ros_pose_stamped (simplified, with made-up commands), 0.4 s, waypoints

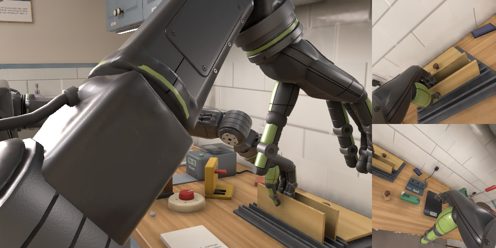R 395 -425 292, -1 0 -100, 97 -26 -1, 96, tips 15 -12 123, 21 106 124, 4 106 125, -13 107 122, -28 104 102. L 671 -72 75, 10 -4 -99, -99 0 -10, 14, tips 15 -33 124, 21 -61 126, 4 -61 125, -13 -62 121, -28 -64 109. Base. Camera 91 -719 406, 44 88 -17, 89 -45 -1
right_pose: {position: {x: 0.3946, y: -0.4254, z: 0.2924}, orientation: {x: -0.792, y: -0.610, z: 0.002, w: 0.002}}
right_gripper: {position: 0.0960}
right_thumb: {thumb_x: 0.0149, thumb_y: -0.0120, thumb_z: 0.1231}
right_index: {index_x: 0.0211, index_y: 0.1056, index_z: 0.1242}
right_middle: {middle_x: 0.0039, middle_y: 0.1063, middle_z: 0.1253}
right_ring: {ring_x: -0.0125, ring_y: 0.1067, ring_z: 0.1216}
right_little: {little_x: -0.0282, little_y: 0.1044, little_z: 0.1022}
left_pose: {position: {x: 0.6715, y: -0.0724, z: 0.0753}, orientation: {x: -0.704, y: 0.708, z: -0.050, w: 0.024}}
left_gripper: {position: 0.0138}
left_thumb: {thumb_x: 0.0154, thumb_y: -0.0325, thumb_z: 0.1242}
left_index: {index_x: 0.0208, index_y: -0.0612, index_z: 0.1258}
left_middle: {middle_x: 0.0041, middle_y: -0.0615, middle_z: 0.1254}
left_ring: {ring_x: -0.0127, ring_y: -0.0622, ring_z: 0.1214}
left_little: {little_x: -0.0277, little_y: -0.0642, little_z: 0.1092}
base: {forward: 0.0000, left: 0.0000, turn_left: 0.000}

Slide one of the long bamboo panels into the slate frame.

right_pose: {position: {x: 0.3946, y: -0.4253, z: 0.2924}, orientation: {x: -0.792, y: -0.610, z: 0.002, w: 0.002}}
left_pose: {position: {x: 0.6716, y: -0.0727, z: 0.0748}, orientation: {x: -0.704, y: 0.708, z: -0.050, w: 0.024}}
left_gripper: {position: 0.0063}
left_thumb: {thumb_x: 0.0154, thumb_y: -0.0360, thumb_z: 0.1243}
left_index: {index_x: 0.0208, index_y: -0.0557, index_z: 0.1258}
left_middle: {middle_x: 0.0041, middle_y: -0.0570, middle_z: 0.1255}
left_ring: {ring_x: -0.0127, ring_y: -0.0582, ring_z: 0.1214}
left_little: {little_x: -0.0277, little_y: -0.0597, little_z: 0.1093}
base: {forward: 0.0001, left: 0.0001, turn_left: 0.000}
